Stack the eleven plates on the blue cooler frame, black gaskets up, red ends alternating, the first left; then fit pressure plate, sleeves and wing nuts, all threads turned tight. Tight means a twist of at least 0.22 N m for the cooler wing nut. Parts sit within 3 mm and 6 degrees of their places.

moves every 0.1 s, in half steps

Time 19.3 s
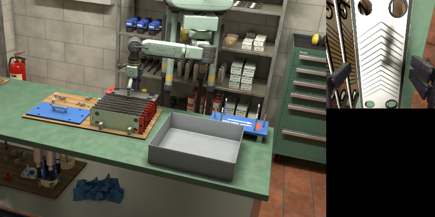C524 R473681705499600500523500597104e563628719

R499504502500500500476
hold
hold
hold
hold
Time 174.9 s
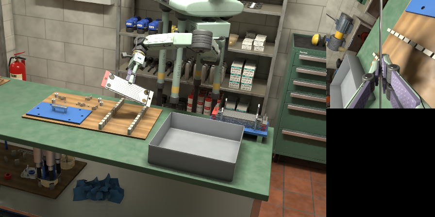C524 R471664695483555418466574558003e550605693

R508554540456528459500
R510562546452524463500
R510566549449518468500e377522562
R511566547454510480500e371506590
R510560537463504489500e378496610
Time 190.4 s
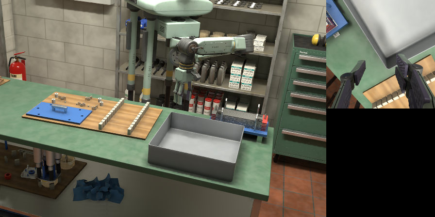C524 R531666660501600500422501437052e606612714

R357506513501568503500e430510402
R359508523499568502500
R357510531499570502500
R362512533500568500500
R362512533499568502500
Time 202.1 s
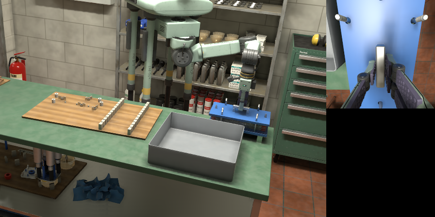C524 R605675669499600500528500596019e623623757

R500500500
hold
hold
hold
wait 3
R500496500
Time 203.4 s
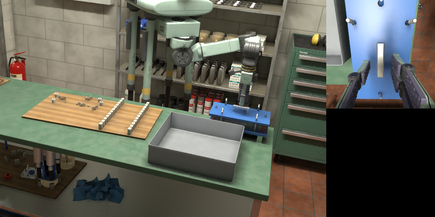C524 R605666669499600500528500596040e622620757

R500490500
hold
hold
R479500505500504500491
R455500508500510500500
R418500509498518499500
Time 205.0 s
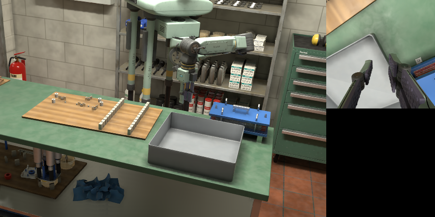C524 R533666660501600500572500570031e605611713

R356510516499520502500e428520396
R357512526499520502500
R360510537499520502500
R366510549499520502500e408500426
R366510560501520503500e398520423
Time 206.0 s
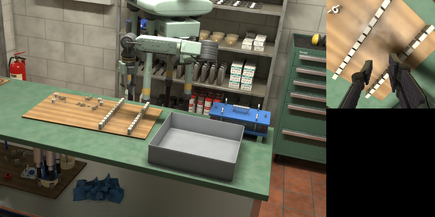C524 R465672688501600499592500539031e554612677

R404514608501526503500e376528473
R410520611501530503500e374532481
R414526606500530500500
R416538591500528500500
R414548577502528501500
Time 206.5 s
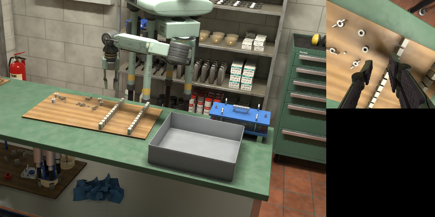C524 R442678715501600499599499515031e521617674

R425556555501524503500
R442556537501516503500
R465548520501510503500
R484532505
R496516498
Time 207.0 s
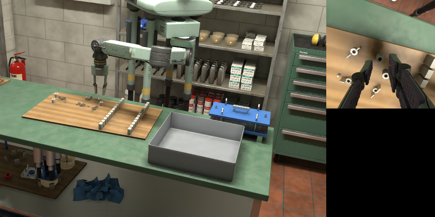C524 R429690725500600500600500502031e505623676

hold
hold
hold
R500512500
R500524500
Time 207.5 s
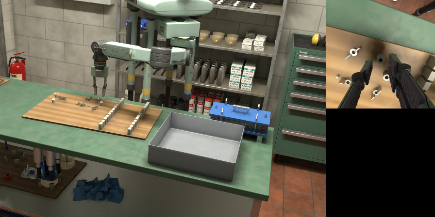C524 R429693724500600500600500502031e505624676

R500536500
R499538497
R500532500
R500522500
R500512500
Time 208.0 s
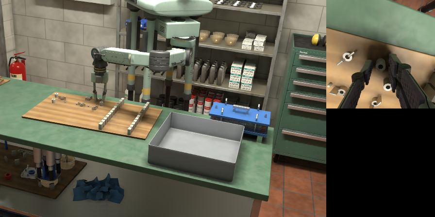C524 R429700724500600500600500502031e504628675

hold
hold
R500500500500500500481
hold
hold
hold
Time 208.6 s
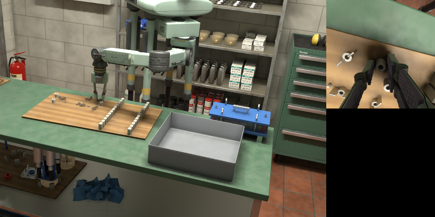C524 R429700724500600500600500502020e504628675

hold
hold
R500496500
R500480500500500500495
R500462500
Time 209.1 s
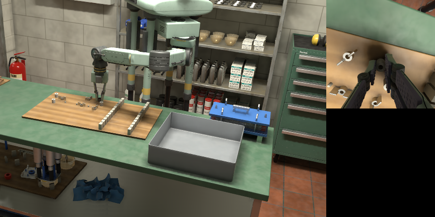C524 R429700724500600500600500502016e504627675

R500452500
R500454500
R500470500
hold
hold
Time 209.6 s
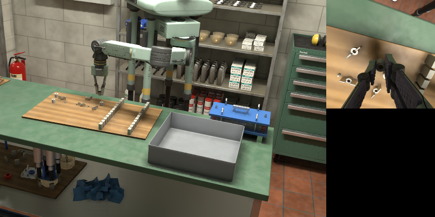C524 R429690724500600500600500502016e505623676

hold
hold
R515488490500494500500
R530472477501486498500
R556448457501474498500
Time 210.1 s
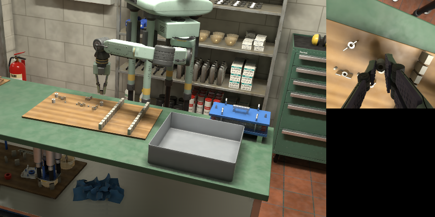C524 R433687721500600500600500508016e509621675

R576436443501466498500
R590434421500458500500
R591446410501456498500
R592460395501452498500
R593474389499452497500
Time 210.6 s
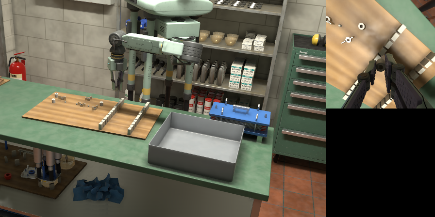C524 R455673699499600501589500545016e539614674

R598484391499456497500
R608488394499458497500
R614490404498462499500
R618490411498464499500
R624488419498464499500
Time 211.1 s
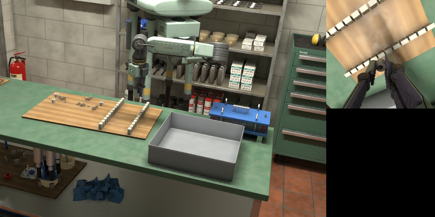C524 R484670674500600500568500573016e571615681

R631488429501466498500
R637490442501466498500
R642490451499466497500
R641490464498466499500
R644488472499464497500
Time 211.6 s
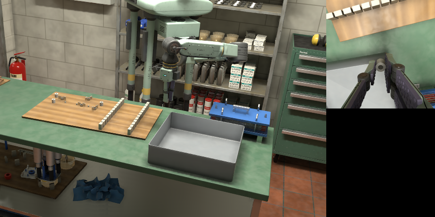C524 R519667662500600500543500590016e597618699

R647488483501462498500
R649488493501462498500e571512597
R646488507498460499500e564514602
R648486515499456497500
R646486523501452498500e541478619
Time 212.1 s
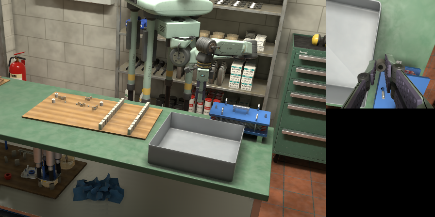C524 R558663662500600500508500600016e615621725

R643486521501450498500e526466613
R642484505501450498500e517478588
R641484486501450498500e509492555
R637488468501452498500
R634488456499454497500
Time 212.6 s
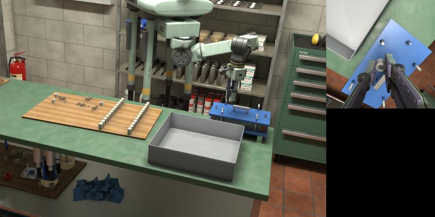C524 R590660662500600501468499595016e620617745

R631488449499456497500
R622492449499458497500
R599502458499466497500
R577512466499474497500
R545520479498484499500
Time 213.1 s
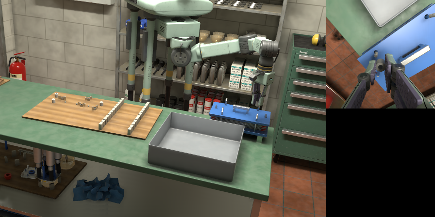C524 R620660651500600501437499578016e618617739

R518522487
R503514495
R499506497499500497500
hold
R498500499500500500500
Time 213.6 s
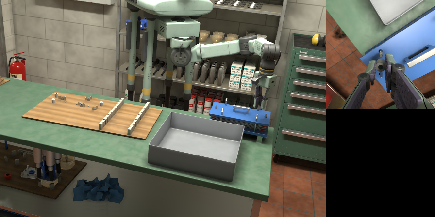C524 R622662650501600500436500577016e619618738

hold
R497506496
R497512496
R496518495
R495518497
R495520497
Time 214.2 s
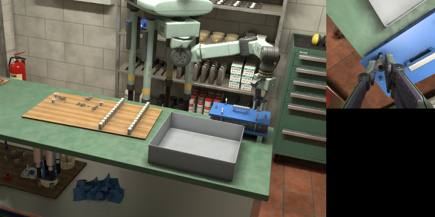C524 R621665649500600500436500577016e619620738

R498520499
R498524499499500502500
R500526500
R500528500
R500524500
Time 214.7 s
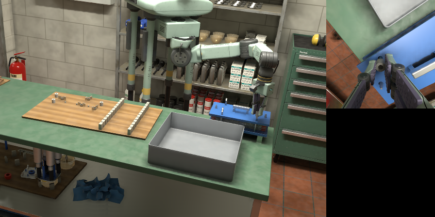C524 R620671649500600500436500577016e620623738

R500516500
R498508499
R498504499
R499504502
R501502503
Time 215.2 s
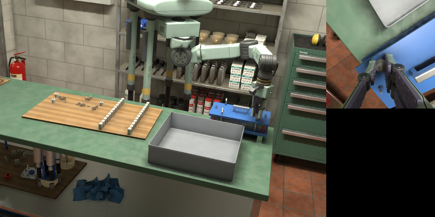C524 R620674649500600500436500577015e620624739

R504502502
R503502499
R502502496
R499504497
R498504499
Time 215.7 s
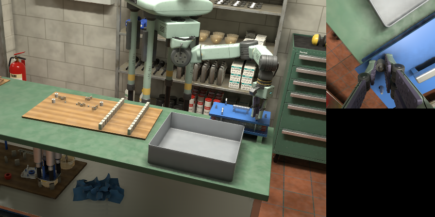C524 R621675649500600500436500577015e620624738

R497510501
R499514502500500500516
R500512500
hold
R500500500
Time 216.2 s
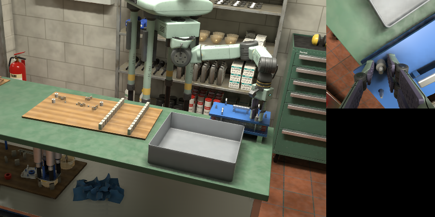C524 R620677649500600500436500577029e621625739

hold
hold
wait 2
R500496500
R500478500
R500458500
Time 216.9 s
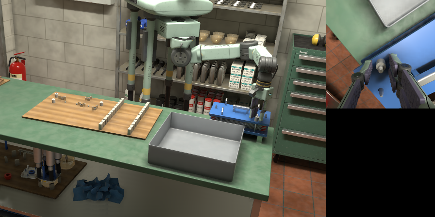C524 R620675649500600500436500577031e621625739

R500444500
R500446500
R500466500
hold
hold
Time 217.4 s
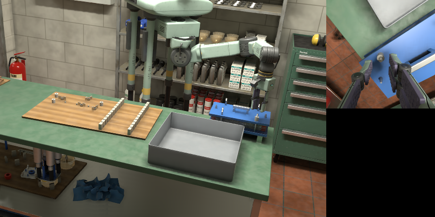C524 R620665649500600500436500577031e619620738

hold
hold
R481500506500504500500
R455500512500510500500
R419500520501520498500
R390500528501526498500
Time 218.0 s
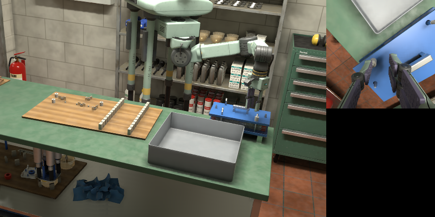C524 R612665651500600500442500581031e619619740

R370502531500530500500
R363502532499532502500
R357502531501534503500
R356500528502534501500
R352502523502536501500
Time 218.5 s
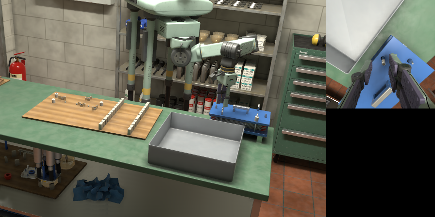C524 R577666659501600500467501594031e618617738

R352502519502534501500
R353502508501534503500
R352500501501534503500
R351502496501534503500
R352504498501532503500
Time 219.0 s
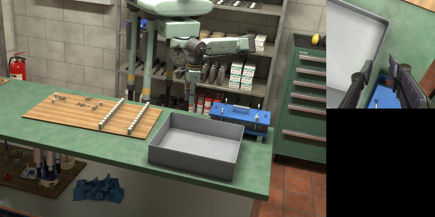C524 R540666661501600500496500600031e609613717

R354504506499530502500
R358506520500530500500
R360508530500530500500
R360510537501530503500e413522408
R364510548501530503500e408530413
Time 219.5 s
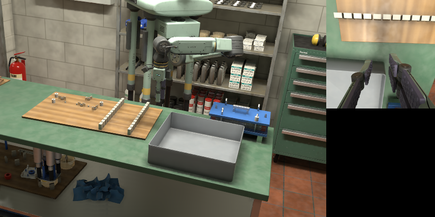C524 R503668666501600500523500597031e588612694

R368512557501530503500e399516426
R370512569499532502500e393496441
R378510576499532502500
R380512577499532502500
R376512572502532501500
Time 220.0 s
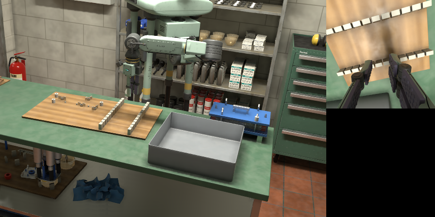C524 R470671683501600499549500587031e559612678

R373510557502532501500
R366512547502534501500
R361512540501534503500
R358512538501534503500
R359512536499534502500
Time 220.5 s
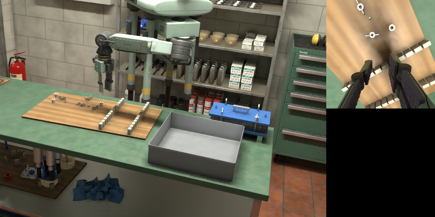C524 R435674696501600501573499569031e522614674

R360512534499532502500
R360514534499532502500
R361518532499532502500
R369524530498532504500
R371530529500530504500
